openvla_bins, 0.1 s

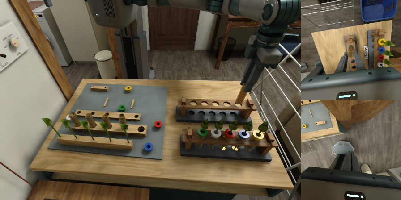R -520 -493 844, 5 70 71, -90 -28 33, 2. L 360 -55 622, 5 70 71, -9 71 -70, 26. Base. Camera 1485, -5 -70 -71

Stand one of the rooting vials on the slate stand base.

128 128 128 128 128 128 12 128 128 128 128 128 128 0 128 128 128
